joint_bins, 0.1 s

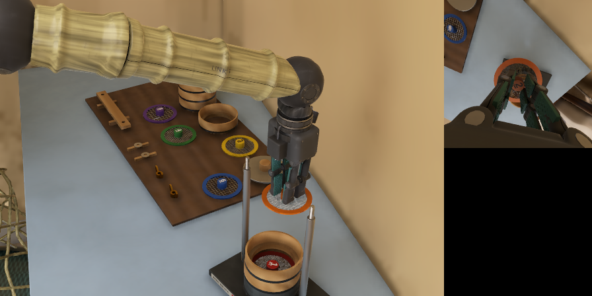R joints 123 38 35 78 -55 -68 -15, 872 -393 210, -1 1 -100, 58 -81 -1, 20. Torso joints 603. Base. Camera 693 -1276 942, 5 81 -58, 100 -6 0

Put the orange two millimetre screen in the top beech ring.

127 132 124 129 127 131 126 0 128 128 128 128
